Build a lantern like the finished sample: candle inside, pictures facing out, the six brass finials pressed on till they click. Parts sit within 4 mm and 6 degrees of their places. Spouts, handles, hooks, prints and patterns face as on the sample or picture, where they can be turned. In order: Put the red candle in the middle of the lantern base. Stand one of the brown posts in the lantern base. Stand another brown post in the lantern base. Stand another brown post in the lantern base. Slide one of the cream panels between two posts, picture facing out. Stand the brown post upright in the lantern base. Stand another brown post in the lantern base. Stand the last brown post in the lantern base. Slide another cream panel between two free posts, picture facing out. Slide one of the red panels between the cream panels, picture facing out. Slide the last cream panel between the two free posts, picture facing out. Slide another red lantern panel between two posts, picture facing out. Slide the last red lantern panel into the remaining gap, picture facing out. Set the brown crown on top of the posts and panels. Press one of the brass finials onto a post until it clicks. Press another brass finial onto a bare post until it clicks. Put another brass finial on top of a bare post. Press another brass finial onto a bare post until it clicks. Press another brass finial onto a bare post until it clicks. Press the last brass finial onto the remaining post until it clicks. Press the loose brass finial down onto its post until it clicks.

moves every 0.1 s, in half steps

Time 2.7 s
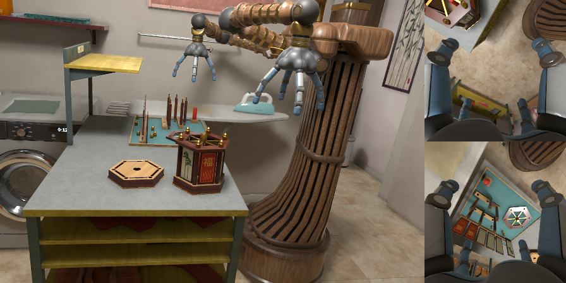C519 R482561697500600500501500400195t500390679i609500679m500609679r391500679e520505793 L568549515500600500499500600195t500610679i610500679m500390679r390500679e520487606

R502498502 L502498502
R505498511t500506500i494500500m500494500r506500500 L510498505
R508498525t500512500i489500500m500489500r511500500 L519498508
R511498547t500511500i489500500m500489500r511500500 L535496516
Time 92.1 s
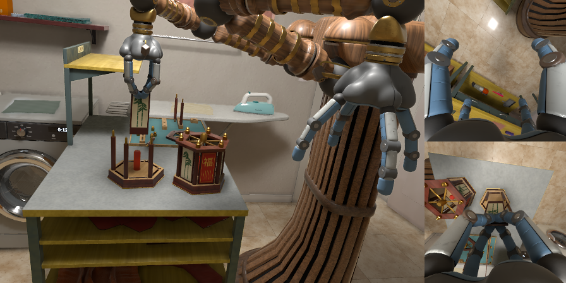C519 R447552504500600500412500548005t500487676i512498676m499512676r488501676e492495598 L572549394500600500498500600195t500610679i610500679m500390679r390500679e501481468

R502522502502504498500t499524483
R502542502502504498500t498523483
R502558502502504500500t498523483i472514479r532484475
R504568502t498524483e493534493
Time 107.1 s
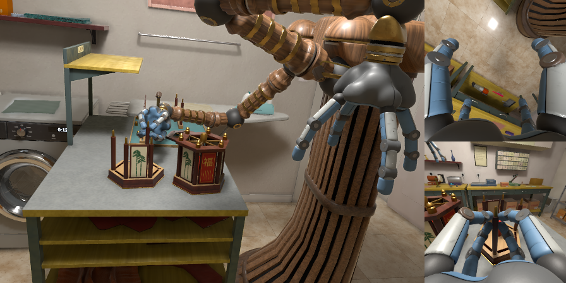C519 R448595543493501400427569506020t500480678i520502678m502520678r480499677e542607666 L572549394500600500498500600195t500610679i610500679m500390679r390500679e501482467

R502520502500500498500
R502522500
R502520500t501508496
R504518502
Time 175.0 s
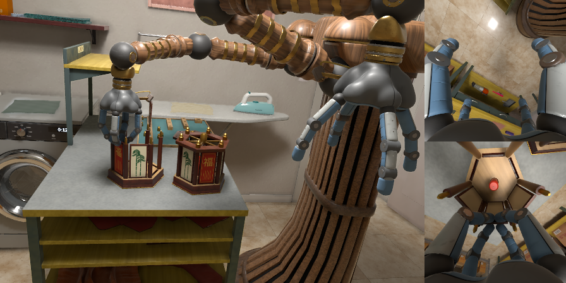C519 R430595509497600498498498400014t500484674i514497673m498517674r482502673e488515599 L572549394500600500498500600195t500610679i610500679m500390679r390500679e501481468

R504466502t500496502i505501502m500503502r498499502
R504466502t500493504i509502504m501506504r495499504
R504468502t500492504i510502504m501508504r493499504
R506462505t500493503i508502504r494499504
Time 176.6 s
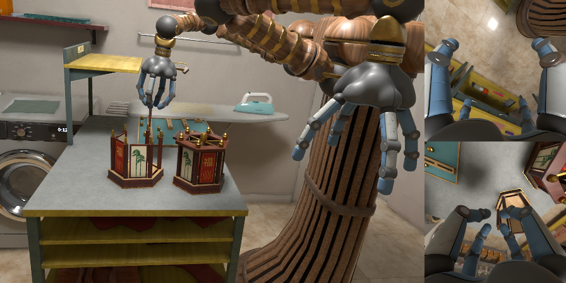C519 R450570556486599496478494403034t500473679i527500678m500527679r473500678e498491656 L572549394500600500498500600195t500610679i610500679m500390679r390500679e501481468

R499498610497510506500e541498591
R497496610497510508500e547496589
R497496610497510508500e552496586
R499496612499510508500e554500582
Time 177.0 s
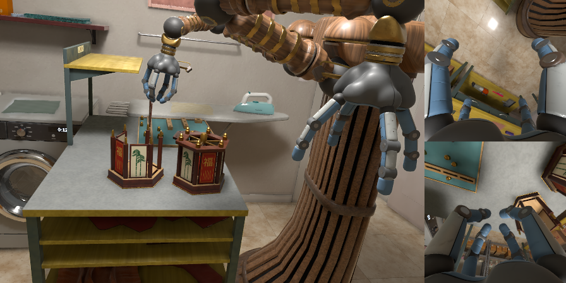C519 R449570581480598495472490405034t500473679i527500678m500527679r473500678e509489677 L572549394500600500498500600195t500610679i610500679m500390679r390500679e501481467

R499496610499510508500e558504580
R497496610497510508500e563506577
R497496610497510508500e565506573
R499496608497510508500e567508569
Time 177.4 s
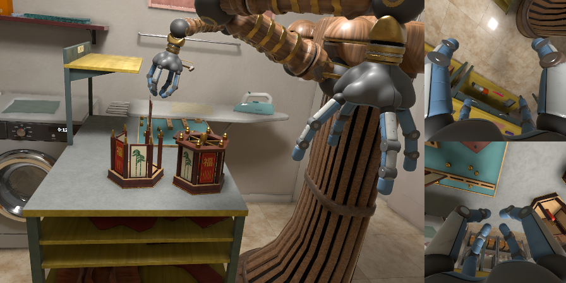C519 R447569605474596495465486407034t500473679i527500678m500527679r473500678e524489696 L572549394500600500498500600195t500610679i610500679m500390679r390500679e501481467

R497498610497508508500e568512563
R497498608497508508500e568516559
R495498608497510510500e567518553
R489504607495512510500e564522547
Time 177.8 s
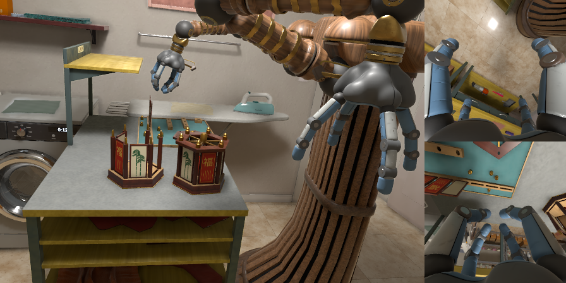C519 R446568630467594494460481410034t500473679i527500678m500527679r473500678e540492710 L572549394500600500498500600195t500610679i610500679m500390679r390500679e501481468

R481510605495512508500e554528540
R470518599495510506500e537534530
R458528592495510506500e520538520
R447538583497512506500e501544510
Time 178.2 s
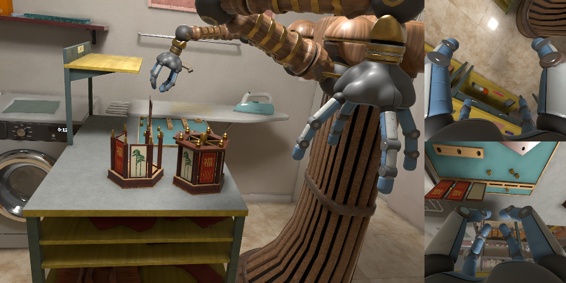C519 R438573652462592493454475415034t500473679i527500678m500527679r473500678e550499717 L573548394500600500498500600195t500610679i610500679m500390679r390500679e501481468

R439544568498512504500e486546503
R437546550498510504500e471542493
R440546534498508502500e461540486
R460540518e467530487
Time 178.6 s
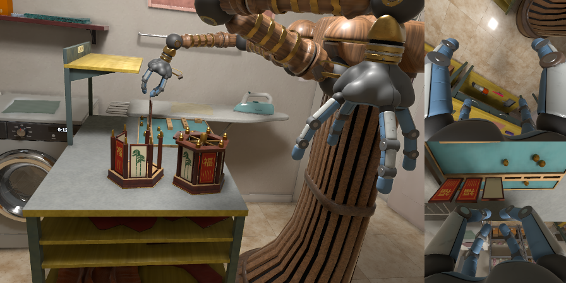C519 R424583665460592493448472419034t500473679i527500678m500527679r473500678e546509717 L572549394500600500498500600195t500610679i610500679m500390679r390500679e501481468

R481528504500504502500e481522492
R496512500
R502502498
hold
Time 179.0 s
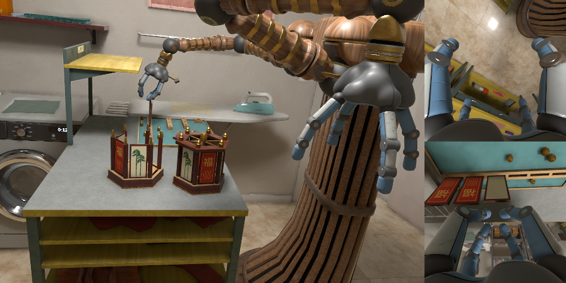C519 R422588666460591494447471420034t500473679i527500678m500527679r473500678e544512716 L572548394500600500498500600195t500610679i610500679m500390679r390500679e501481468

hold
hold
hold
R502498496
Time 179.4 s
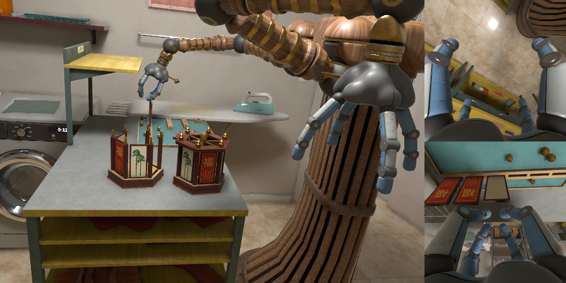C519 R422588666460591494447471420034t500473679i527500678m500527679r473500678e544512716 L572549394500600500498500600195t500610679i610500679m500390679r390500679e501481468

R500498496
hold
hold
hold
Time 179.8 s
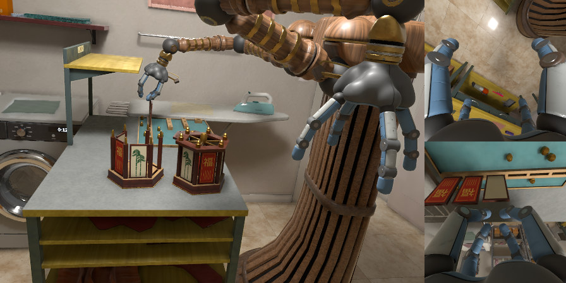C519 R421588666460591494447471420034t500473679i527500678m500527679r473500678e544512716 L572549394500600500498500600195t500610679i610500679m500390679r390500679e501481468

R508496499500498496500t500502499i499500499m500498499r501500499
R512494499503498492500t500507497i491500496m500489495r510500496
R518490500503498488500t500502500i498500500m500497499r502500500
R524490500504498482500t500507497i490500496m500490495r510500496
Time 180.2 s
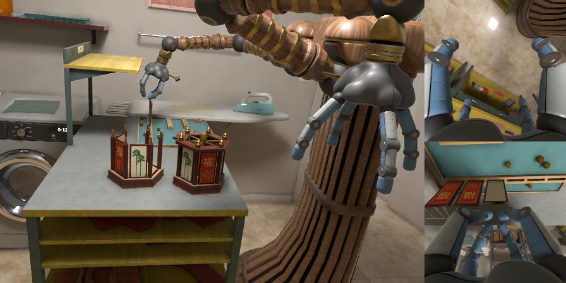C519 R424587666466594495446476419024t500477677i522500677m500521676r478500677e542510715 L572549394500600500498500600195t500610679i610500679m500390679r390500679e501481468

R526492501504498480500t500497502i504500503m500505503r496500503
R524498498504498482500
R516504500503498488500i506500503r494500503
R510508499501498494500
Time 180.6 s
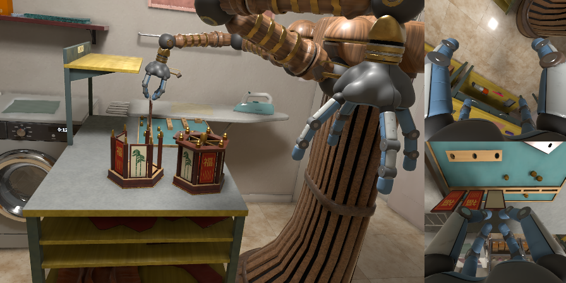C519 R429587666477597497445484418030t500475679i525500679m500525679r475500679e540508713 L572549394500600500498500600195t500610679i610500679m500390679r390500679e501481468

R506506501e492498495
Re492496495
hold
hold
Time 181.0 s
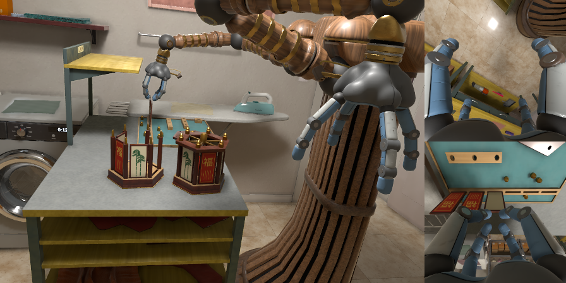C519 R429588666478597496445484418031t500475679i525500679m500525679r474500679e539507713 L572549394500600500498500600195t500610679i610500679m500390679r390500679e501481468

R502510498
R502524500502498500500
R502528500
R502528500
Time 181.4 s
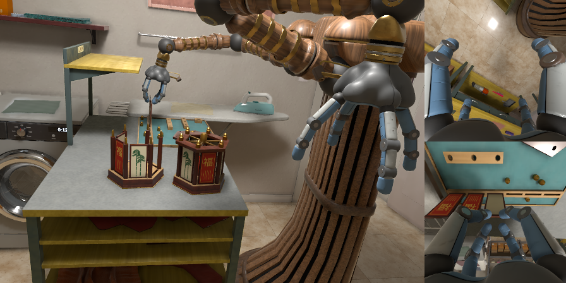C519 R429593666478597497446485417031t500475679i525500679m500525679r474500679e539510713 L572549394500600500498500600195t500610679i610500679m500390679r390500679e501481468

R504524498500500496500
R504518498501500492500
R504510498503500490500
R504504496503500488500
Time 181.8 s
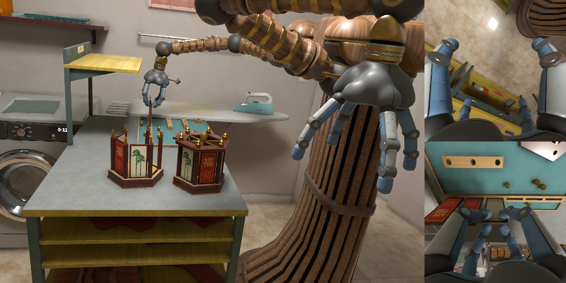C519 R430597666484599498445489417031t500475679i525500679m500525679r474500679e536512711 L572548394500600500498500600195t500610679i610500679m500390679r390500679e501481468

hold
R502498498500500498500
hold
hold
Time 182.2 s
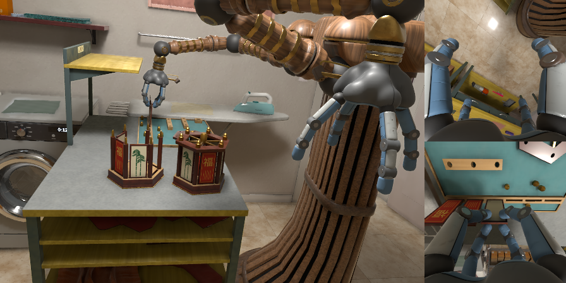C519 R430597666486599498445491417031t500475679i525500679m500525679r474500679e534512710 L572549394500600500498500600195t500610679i610500679m500390679r390500679e501481467

Rt500503500i497500500m500497500r503500500
Rt500509500i492500500m500491500r508500500
Rt500512500i488500500m500488500r512500500
Rt500503499i496500498m500496498r504500498
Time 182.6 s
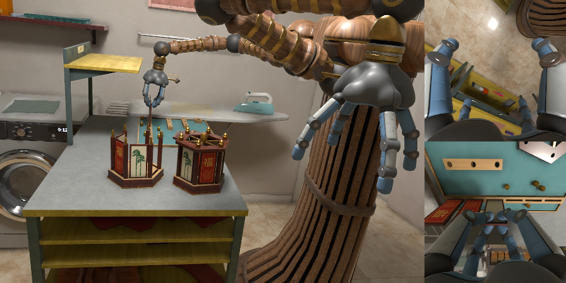C519 R430597666486599498445491417014t500484679i517500679m500517680r482500680e534512710 L572549394500600500498500600195t500610679i610500679m500390679r390500679e501481468

Rt500508496i488500494m500488494r512500494
Rt500512492i483500489m500482489r518500489
Rt500515492i480501489m501479489r520500489
Ri484502491m502482490r518498490
Rm503483490r517497490
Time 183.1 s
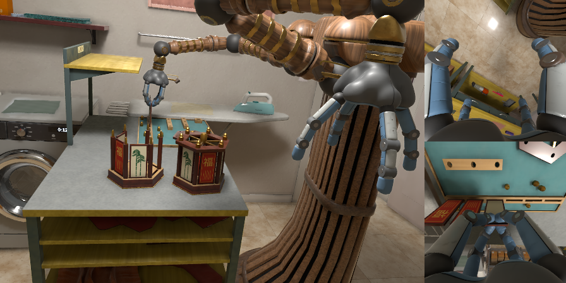C519 R430597666486599498445491417007t500487677i512498676m498513677r486502677e534512710 L572549394500600500498500600195t500610679i610500679m500390679r390500679e501481468

hold
Ri486503492r517496490
R504496500t500515491i482503489m504479486r521496487
R512492501t500523484i471503479m504469476r531496477e502492500
R518484502t500524483i470504478m504467475r532495476
R516474502r532495476
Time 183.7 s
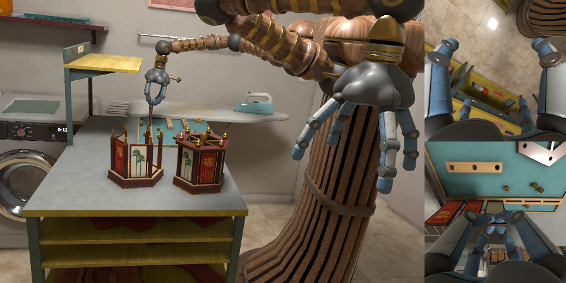C519 R432595666486599498445491417005t500487677i511498676m498512676r487502676e536510711 L572549394500600500498500600195t500610679i610500679m500390679r390500679e501481468

R510466501
R506458499
R506452497500502500500e497474494
R515454493498510500500i471505478r532494476e502470496
